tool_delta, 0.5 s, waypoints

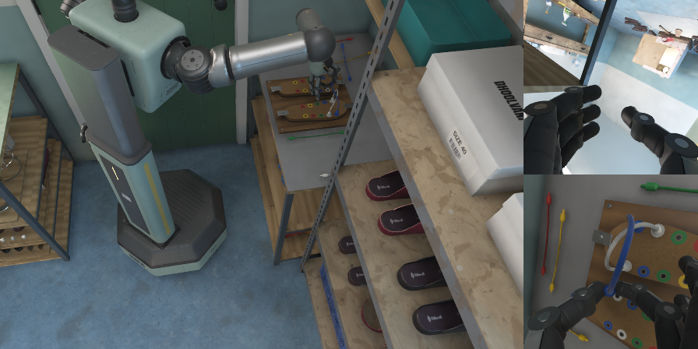R 323 1173 1190, 51 86 -2, -77 44 -47, 6, tips 0 -14 143, 23 78 145, 0 10 145, -23 78 145. L -677 1437 1076, -49 6 -87, 84 30 -45, 22, tips 0 21 145, 23 -19 147, 0 -19 147, -23 -19 147. Base. Camera 2089, 4 84 54, 100 -4 0

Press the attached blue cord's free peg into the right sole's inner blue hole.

R481528522475518426494t500524487i500501500m500465477r500501500 L500500500t500501500i500500500m500500500r500500500 B500500500
